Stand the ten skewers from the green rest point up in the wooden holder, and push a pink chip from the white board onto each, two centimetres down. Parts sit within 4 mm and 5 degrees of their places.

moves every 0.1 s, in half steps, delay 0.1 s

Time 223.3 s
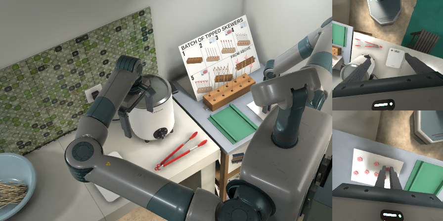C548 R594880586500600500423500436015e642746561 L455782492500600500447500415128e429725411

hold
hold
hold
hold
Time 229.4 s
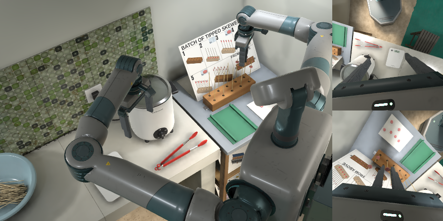C548 R567831621500600500455500411023e632755565 L455782492500600500447500415128e429725411

R501484496
R501480498
R501480498
hold
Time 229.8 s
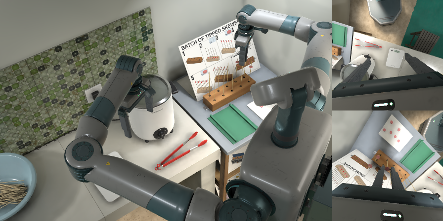C548 R567830621500600500455500411023e632754565 L455782492500600500447500415128e429725411

hold
hold
hold
hold
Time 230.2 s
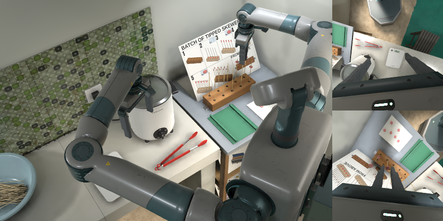C548 R567828621500600500455500411023e632754565 L455782492500600500447500415128e429725411

R501496496
hold
R501496498500500500488
hold
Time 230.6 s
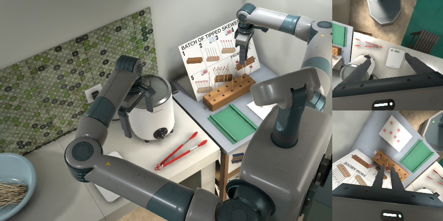C548 R567828621500600500455500411023e632754565 L455782492500600500447500415128e429725411

hold
hold
hold
R501502498
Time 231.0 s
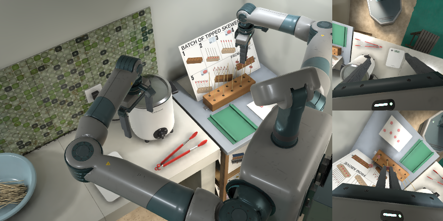C548 R567828621500600500455500411011e632754565 L455782492500600500447500415128e429725411

R499508498
R499514498
R501518498
R501518498
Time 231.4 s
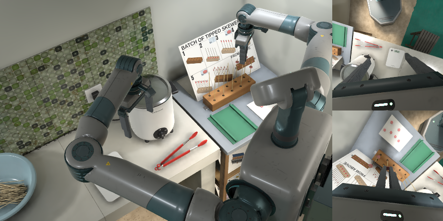C548 R567830621500600500455500411011e632755565 L455782492500600500447500415128e429725411

R501518496
R501522496
R501528496
R501530498
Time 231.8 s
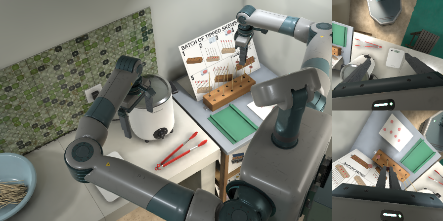C548 R567831621500600500455500411011e631755565 L455782491500600500447500415128e429725411

R501532498
hold
R503526495
hold
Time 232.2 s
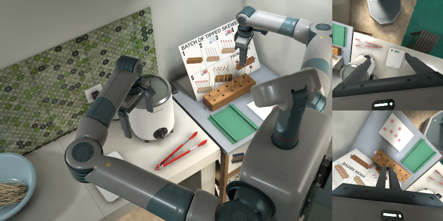C548 R567832621500600500455500411011e631756565 L455782492500600500447500415128e429725412

hold
hold
hold
hold
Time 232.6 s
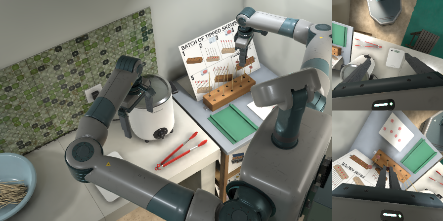C548 R567833621500600500455500411011e631756565 L455782492500600500447500415128e429725412

R501516496
R501518496
R503518495
hold
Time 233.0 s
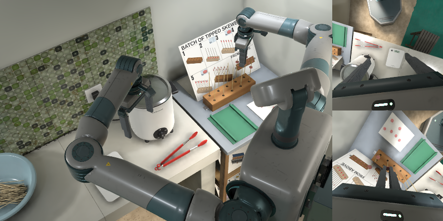C548 R567834621500600500455500411011e631757565 L455782492500600500447500415128e429725411

hold
hold
hold
hold
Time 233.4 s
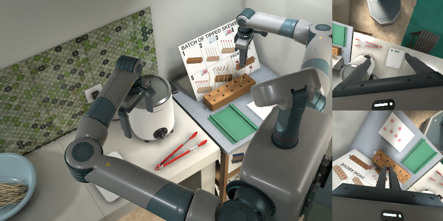C548 R567835621500600500455500411011e631757565 L455782492500600500447500415128e429725411

hold
R501512496
R501512496
hold
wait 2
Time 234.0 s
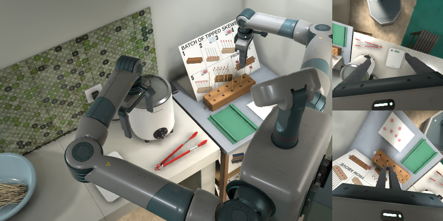C548 R567835621500600500455500411011e631757565 L455782492500600500447500415128e429725411

R501458498
R503414495
R512414492
R528458480500502500500
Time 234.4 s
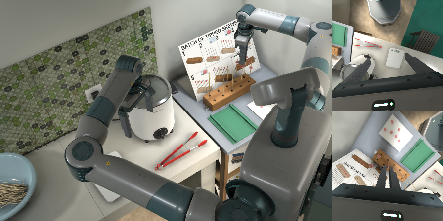C548 R567827622500600500455500411011e631755565 L455782492500600500447500415128e429725411

R547512468500506500500
R564546462501510502500
R577574456501512502500
R582594452501512502512
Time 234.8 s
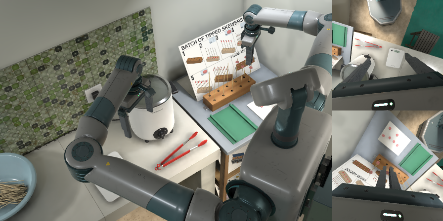C548 R576830617500600500452500412011e638744563 L455782492500600500447500415128e429725411

R583608454500512500500
R581616457500514500500
R581620461500514500500
R579620464500514500500
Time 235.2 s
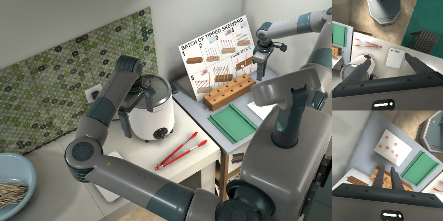C548 R590849609500600500445500416023e642733561 L455782492500600500447500415128e429725411

R574610467500512500500
R564598470500510500500
R549574476
R535550484500504500500
